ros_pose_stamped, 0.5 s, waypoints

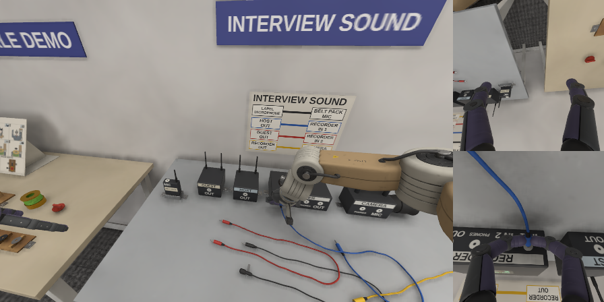R 543 -251 35, 47 -13 -87, 25 97 -1, 5, tips 0 -11 130, 0 10 131. L 409 422 198, 47 -17 -87, 35 94 0, 126, tips 0 75 146, 0 -74 147. Base. Head -5 32. Camera 108 -5 560, 84 -7 -53, -9 -100 0
right_pose: {position: {x: 0.5433, y: -0.2509, z: 0.0351}, orientation: {x: 0.120, y: 0.960, z: -0.034, w: 0.250}}
right_gripper: {position: 0.0049}
right_thumb: {thumb_x: 0.0000, thumb_y: -0.0112, thumb_z: 0.1301}
right_index: {index_x: 0.0000, index_y: 0.0103, index_z: 0.1310}
left_pose: {position: {x: 0.4092, y: 0.4220, z: 0.1980}, orientation: {x: 0.170, y: 0.951, z: -0.046, w: 0.254}}
left_gripper: {position: 0.1261}
left_thumb: {thumb_x: 0.0000, thumb_y: 0.0746, thumb_z: 0.1460}
left_index: {index_x: 0.0000, index_y: -0.0741, index_z: 0.1465}
base: {forward: 0.0000, left: 0.0000, turn_left: 0.000}
head: {pan: -0.087, tilt: 0.558}

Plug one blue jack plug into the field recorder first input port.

right_pose: {position: {x: 0.5559, y: -0.2554, z: 0.0376}, orientation: {x: 0.122, y: 0.960, z: -0.035, w: 0.251}}
right_gripper: {position: 0.0000}
right_thumb: {thumb_x: 0.0000, thumb_y: 0.0060, thumb_z: 0.1181}
right_index: {index_x: 0.0000, index_y: -0.0155, index_z: 0.1109}
left_pose: {position: {x: 0.4093, y: 0.4218, z: 0.1986}, orientation: {x: 0.170, y: 0.951, z: -0.046, w: 0.253}}
